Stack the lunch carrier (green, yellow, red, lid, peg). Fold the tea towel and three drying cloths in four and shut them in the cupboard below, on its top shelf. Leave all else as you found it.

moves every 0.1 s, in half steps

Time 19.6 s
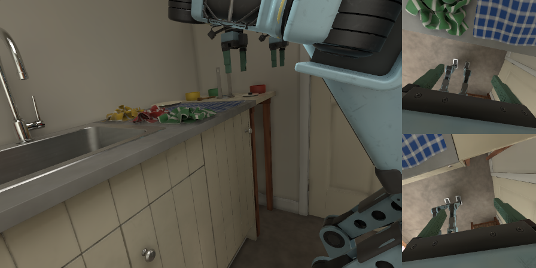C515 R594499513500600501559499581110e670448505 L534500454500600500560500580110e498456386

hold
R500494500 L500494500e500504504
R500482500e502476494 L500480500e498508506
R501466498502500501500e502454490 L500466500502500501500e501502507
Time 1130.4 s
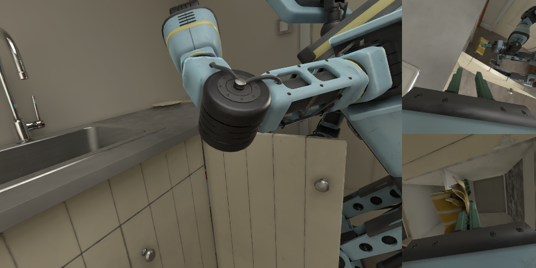C515 R543595457409526532475403508005e645586496 L504515413517588544593500464031e509513329

hold
hold
R496500500
R488500503
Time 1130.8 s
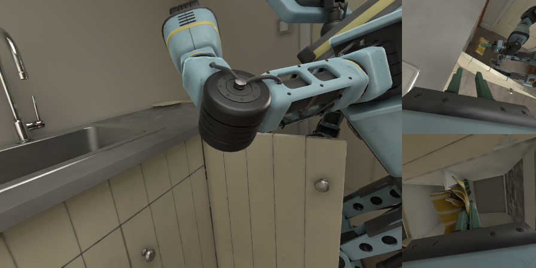C515 R542595457409526532475403508005e645586496 L504515413517588544593500464031e509513329

R473500506
R460500507
R450500509
R446500514
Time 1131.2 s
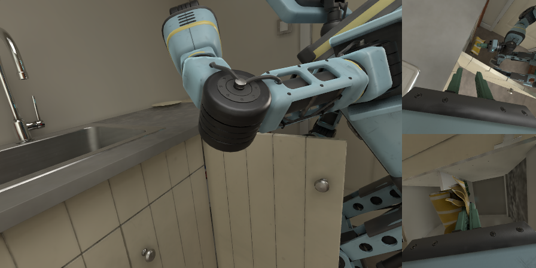C515 R533595460409526532476403508005e639585496 L504515413517588544593500464031e509513329

R444502513
R444500513
R445500511e457490499
R444500513e456488501
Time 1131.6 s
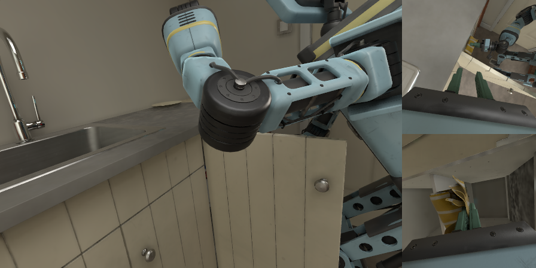C515 R520595462409526532476403508005e631584495 L504515413517588544593500464031e509513329

R443500512e458488497
R444502515e460488496
R446504518e463486500
R447504523
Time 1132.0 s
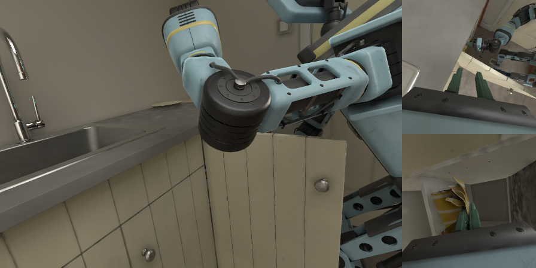C515 R508596466409526532476403509005e622581494 L504515413517588544593500464031e509513329

R445504527
R447506527
R447506527
R449506528
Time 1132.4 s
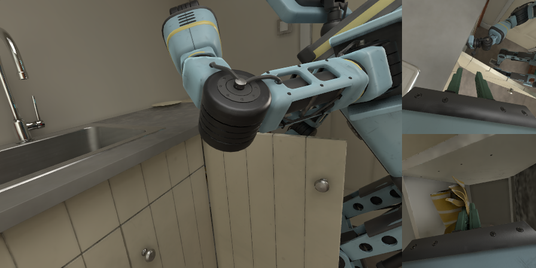C515 R496597472409526532476403509005e614578493 L504515413517588544593500464031e509513329

R452508525
R457510523
R471514516
R485520509
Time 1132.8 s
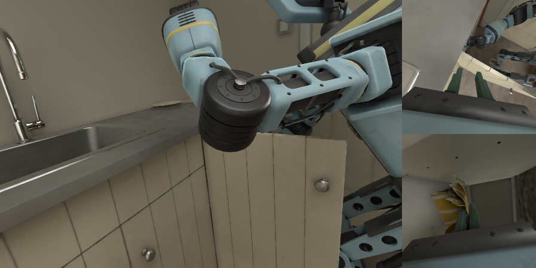C515 R488600476409526532475403509005e608575492 L504515413517588544593500464031e509513329

R495524502
R500524500
R503524499
R503524497
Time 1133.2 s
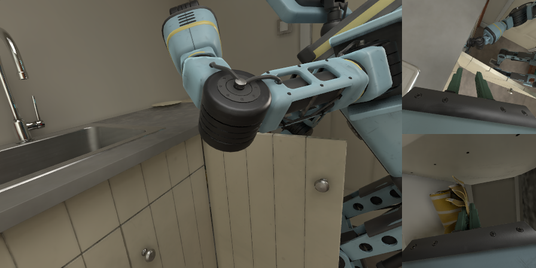C515 R488605476409526532476403509005e607575490 L504515413517588544593500464031e509513329

R507524494e501502498
R510524491e503502497
R513522490
R516522487
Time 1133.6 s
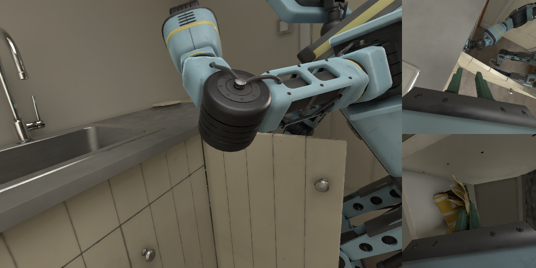C515 R490610474409526532476403509005e608576489 L504515413517588544593500464031e509513329

R515522489
R514522488
R514522487
R516520487
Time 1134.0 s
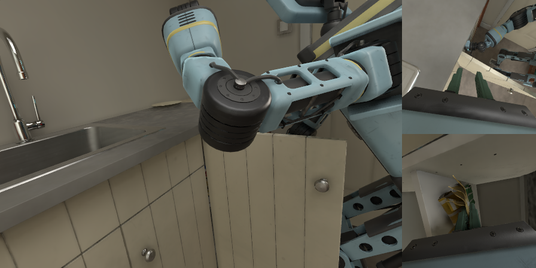C515 R494615472409526532476403509005e610578486 L504515413517588544593500464031e509513329

R515522489
R515524489
R516524487
R514524487
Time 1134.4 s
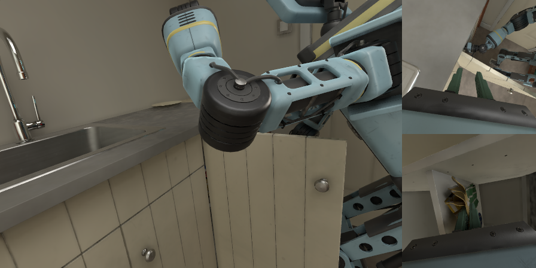C515 R497620469409526532476403509005e612579484 L504515413517588544593500464031e509513329

R514524488
R515524489
R515524489
R513524490
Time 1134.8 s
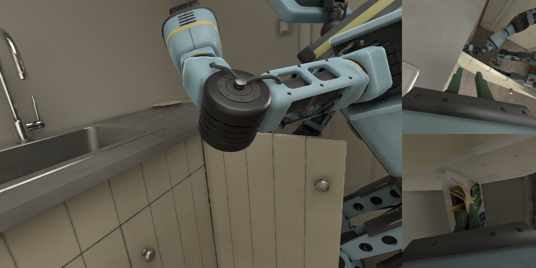C515 R500625467409526532476403509005e613580482 L504515413517588544593500464031e509513329

R510522491
R508518491
R507512494
R503506497
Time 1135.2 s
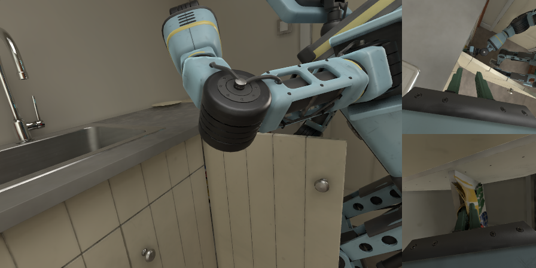C515 R502628465409526532476403509005e614581480 L504515413517588544593500464031e509513329

R502504501
hold
hold
hold
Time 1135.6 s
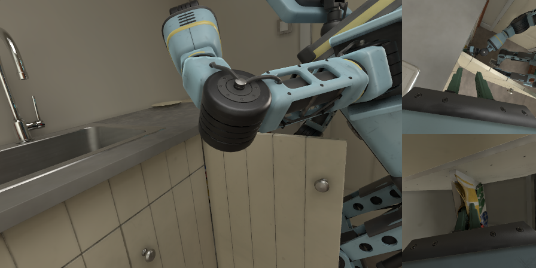C515 R502629465409526532476403509005e614581480 L504515413517588544593500464031e509513329

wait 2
R497500501
R497500503
R493500506
R490500509
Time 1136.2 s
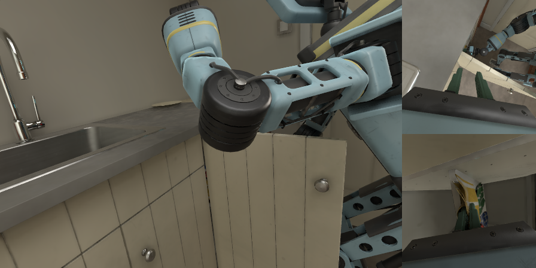C515 R501629466409526532476403508005e613581480 L504515413517588544593500464031e509513329

R487500510
R486502512
R485502511
R485500511
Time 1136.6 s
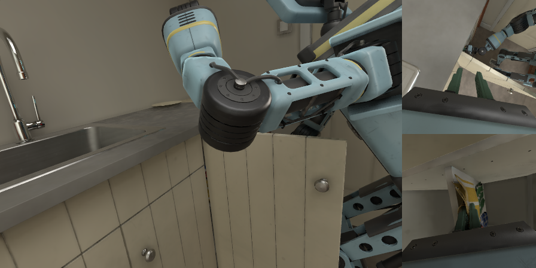C515 R499629468409526532476403509005e611579480 L504515413517588544593500464031e509513329

R485500511
R486502512
R485502511
R484502513
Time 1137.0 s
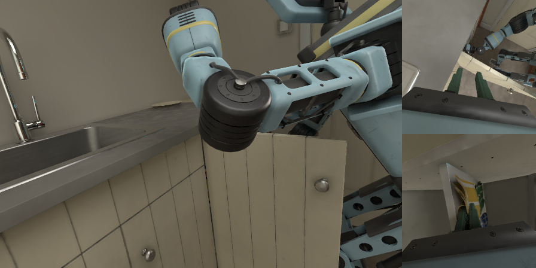C515 R495629471409526532476403509005e608577479 L504515413517588544593500464031e509513329

R486500512
R490502509
R493502506
R495500502
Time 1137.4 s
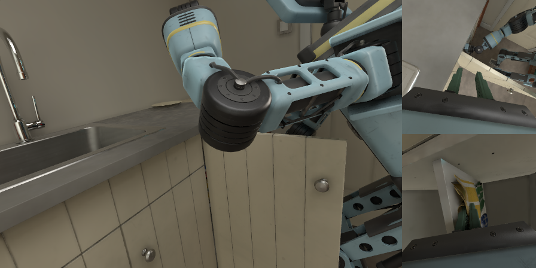C515 R493629473409526531476403509005e605576478 L504515413517588544593500464031e509513329

R497500501
hold
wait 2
R500500500500500500510
R500498500500500500503
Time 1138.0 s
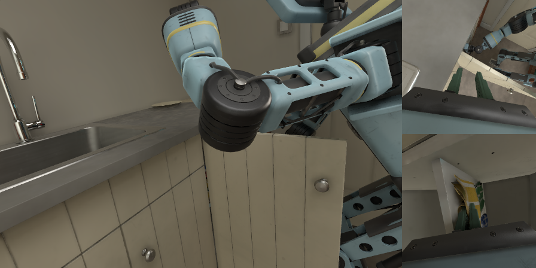C515 R492629473409526532476403509005e605576478 L504515413517588544593500464031e509513329

R500496500500500500507
R502502501
R500496500500500500510
R503496499
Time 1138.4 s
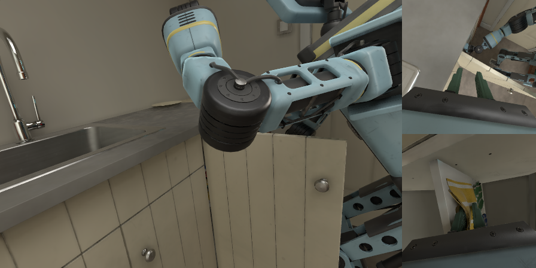C515 R492628473409525532476403509016e605576479 L504515413517588544593500464031e509513329

R507500499
R512500497
R518500494
R524500491
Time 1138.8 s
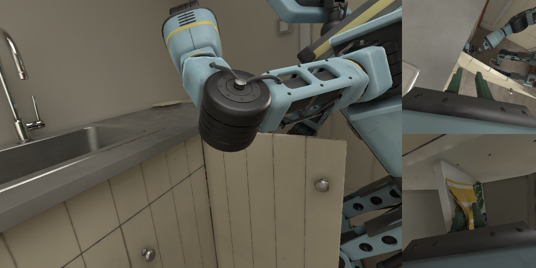C515 R495628472409526532476403509017e608578480 L504515413517588544593500464031e509513329

R525500491
R525500491e520510515
R524500489
R524500489
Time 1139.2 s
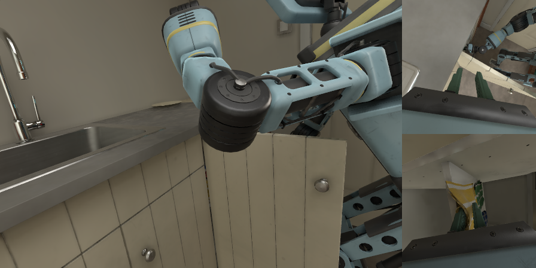C515 R500628470409526532476403509017e613580483 L504516413517588544593500464031e509513329

R524500489
R525500491498500499500
R525498493496502500500
R523494497488508502500
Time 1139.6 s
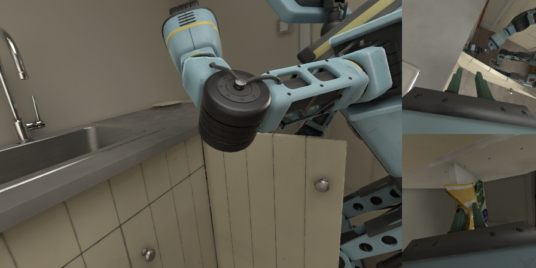C515 R506628468409526532476404510017e618582484 L504515413517588544593500464031e509513329

R522490500481512503500
R521486502476514505500
R521486502474516504500
R521486502474518504500
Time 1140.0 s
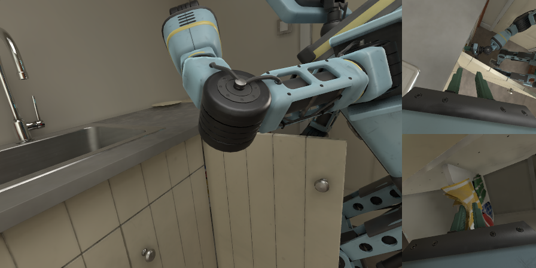C515 R511625468412530536480406529017e623584484 L504515413517588544593500464031e509513329

R521486502474518504500
R520486504472518503500
R520486504472516505500
R521484502473516506500
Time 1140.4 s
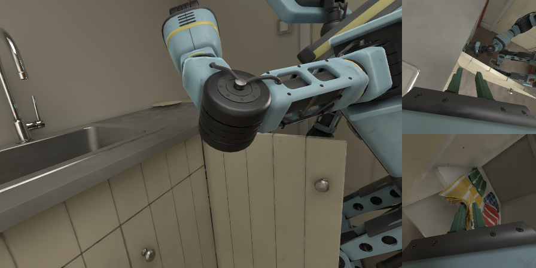C515 R515622469416535541488414550017e628586482 L504515413517588544593500464031e509513329

R521486502474518504500
R519486502474518504500e516504494
R519484502472516503500
R520484504472516503500
